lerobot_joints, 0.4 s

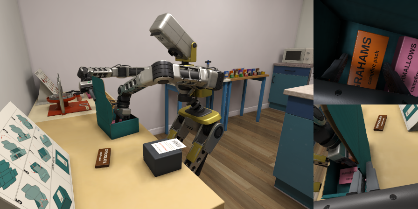R joints 88 49 -83 69 138 -81 -75, 525 -192 172, -6 79 -61, 100 6 -2, 5. L joints 103 -2 -117 85 -87 64 -93, 449 -63 18, 22 1 -97, 1 -100 0, 71. Torso joints 305. Base. Camera 783 815 432, -53 -80 -29, -83 56 -2
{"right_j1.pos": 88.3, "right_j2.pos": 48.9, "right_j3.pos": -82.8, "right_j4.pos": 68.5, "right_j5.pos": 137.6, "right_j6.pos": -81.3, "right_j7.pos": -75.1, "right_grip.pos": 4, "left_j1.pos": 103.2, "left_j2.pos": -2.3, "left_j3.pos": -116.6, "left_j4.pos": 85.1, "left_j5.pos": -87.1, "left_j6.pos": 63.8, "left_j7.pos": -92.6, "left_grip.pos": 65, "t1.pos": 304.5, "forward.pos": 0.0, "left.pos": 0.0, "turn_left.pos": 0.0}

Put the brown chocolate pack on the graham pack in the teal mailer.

{"right_j1.pos": 88.1, "right_j2.pos": 48.9, "right_j3.pos": -82.9, "right_j4.pos": 68.5, "right_j5.pos": 137.4, "right_j6.pos": -81.2, "right_j7.pos": -75.3, "right_grip.pos": 0, "left_j1.pos": 112.1, "left_j2.pos": 1.9, "left_j3.pos": -111.2, "left_j4.pos": 90.1, "left_j5.pos": -79.1, "left_j6.pos": 69.7, "left_j7.pos": -95.0, "left_grip.pos": 65, "t1.pos": 305.2, "forward.pos": 0.0, "left.pos": 0.1, "turn_left.pos": 0.0}
